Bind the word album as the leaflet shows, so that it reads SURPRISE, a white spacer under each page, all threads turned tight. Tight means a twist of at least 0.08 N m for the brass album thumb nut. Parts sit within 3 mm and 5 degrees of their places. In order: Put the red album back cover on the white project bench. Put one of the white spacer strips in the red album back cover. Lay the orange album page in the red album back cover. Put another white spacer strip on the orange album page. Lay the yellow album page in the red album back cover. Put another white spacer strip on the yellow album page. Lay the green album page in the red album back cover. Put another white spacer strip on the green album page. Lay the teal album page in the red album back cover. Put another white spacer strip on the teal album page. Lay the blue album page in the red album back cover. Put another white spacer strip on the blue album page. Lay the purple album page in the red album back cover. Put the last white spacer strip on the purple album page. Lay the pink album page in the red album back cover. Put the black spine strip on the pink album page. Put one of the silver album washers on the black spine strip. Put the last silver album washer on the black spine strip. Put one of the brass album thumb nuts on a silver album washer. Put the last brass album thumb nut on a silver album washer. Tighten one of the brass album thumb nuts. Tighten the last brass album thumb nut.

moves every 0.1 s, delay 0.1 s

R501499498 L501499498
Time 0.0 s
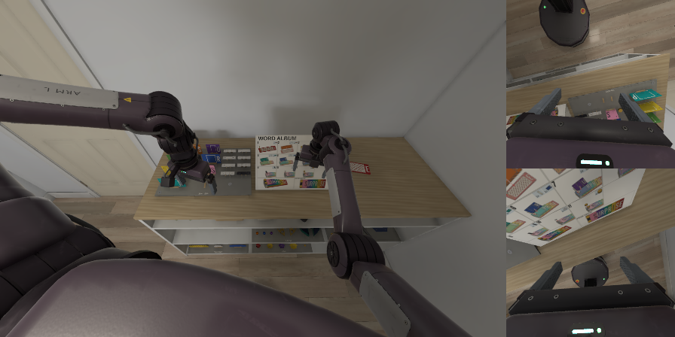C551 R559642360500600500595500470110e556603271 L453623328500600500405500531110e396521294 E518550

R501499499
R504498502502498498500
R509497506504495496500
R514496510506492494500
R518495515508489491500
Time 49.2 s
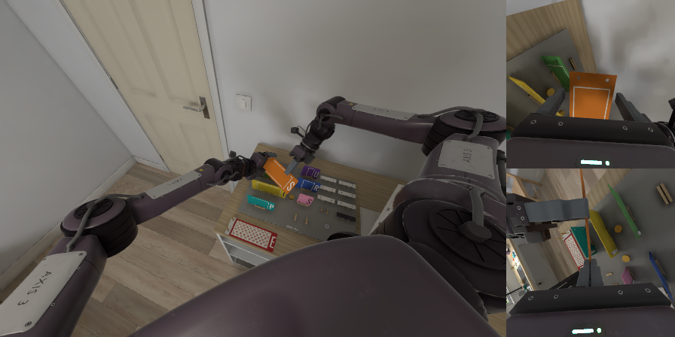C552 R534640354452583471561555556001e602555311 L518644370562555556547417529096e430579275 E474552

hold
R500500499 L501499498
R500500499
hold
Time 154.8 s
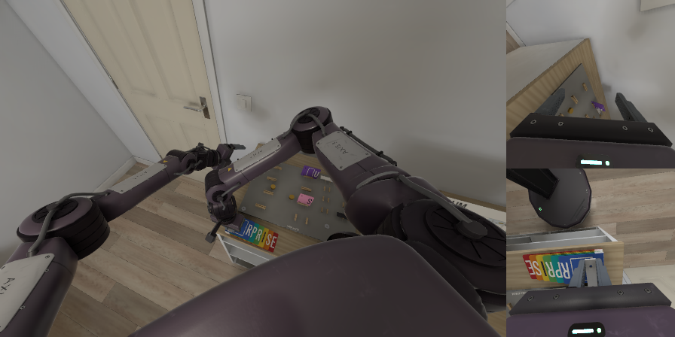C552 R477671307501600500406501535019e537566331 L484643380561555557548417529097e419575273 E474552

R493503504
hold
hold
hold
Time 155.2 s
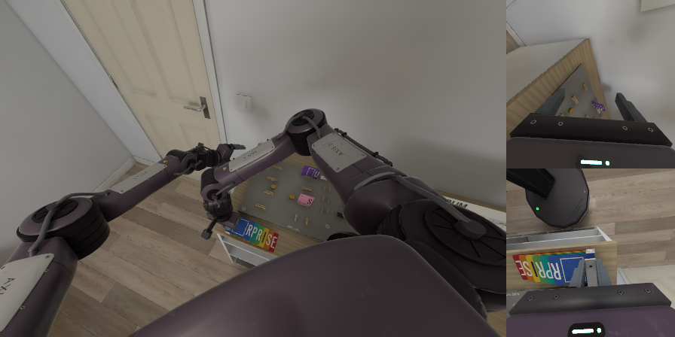C552 R474673309501600500406501535019e535567330 L484643380561555557548417529097e419575273 E474552

R500502499500500499500
R499505499
R500507499
R500508499
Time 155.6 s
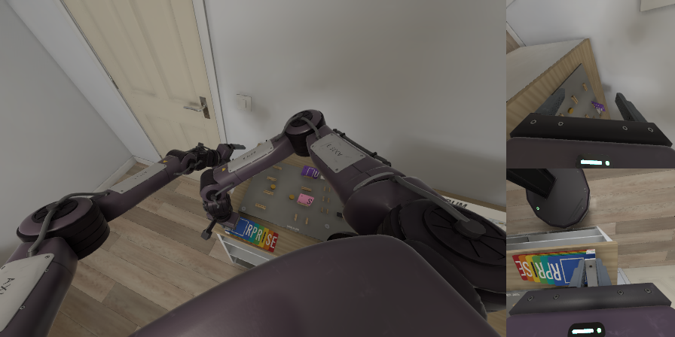C552 R474674309502600499406502535019e534568330 L484643380561555557548417529097e419575273 E474552

R500511498
R500512499
R501508499
hold
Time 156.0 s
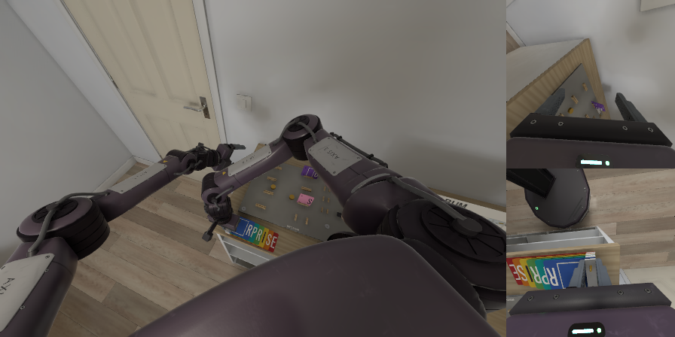C552 R474679309502600499407502535019e533570329 L484643380561555557548417529097e419575273 E474552

hold
R500499499
R500499499500501500513
hold
hold
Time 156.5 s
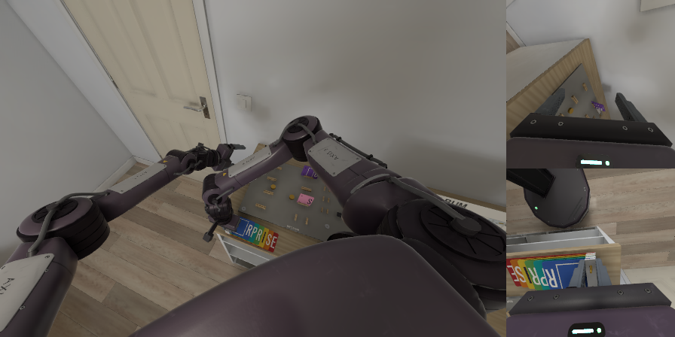C552 R474679309501600499407502536019e533571329 L484643380561555557548417529097e419575273 E474552

hold
R500497499
R500485499
R503472501
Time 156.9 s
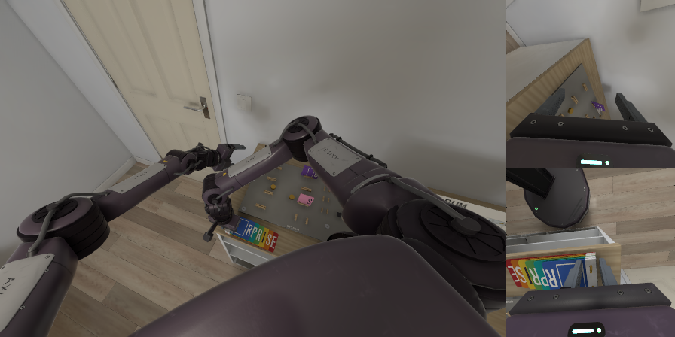C552 R474679309502600499407502536032e533571329 L484643380561555557548417529097e419575273 E474552

R517469510501507500500e519480508
R534473521500514499500
R547482529500519500500
R553490533500522500500
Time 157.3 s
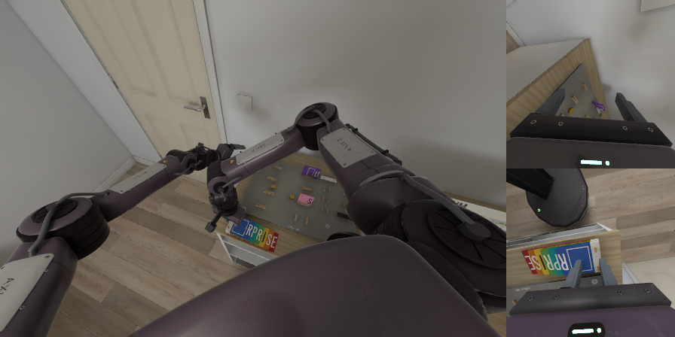C552 R482667314502600500411502546032e543563332 L484643380561555557548417529097e420575273 E474552

R555493535500522500500
R554493535500522500500e553490491
R554493534500523500500e547488488
R553493533501523500500
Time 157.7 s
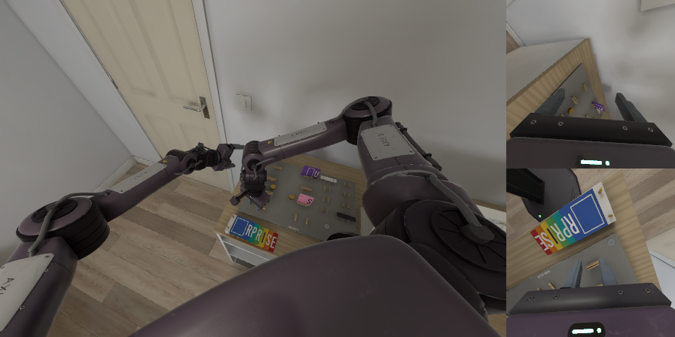C552 R505663330501600499431501573032e569558330 L484643380561555557548417529097e419575272 E474552

R553493534501522499500
R554493535500522499500
R554493534500523500500
R554493534501523500500
